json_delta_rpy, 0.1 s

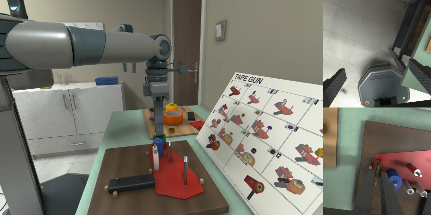R 351 -681 95, 0 0 -100, -45 -89 -1, 13. L 589 -12 240, 0 0 -100, 0 -100 0, 128. Base. Camera 57 -1098 334, 57 77 -30, 80 -60 -3

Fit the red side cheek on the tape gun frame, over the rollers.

{"right": {"position": {"x": 11.5, "y": 1.3, "z": 3.8}, "rotation": {"roll": 0.0, "pitch": 0.0, "yaw": 6.7}}}
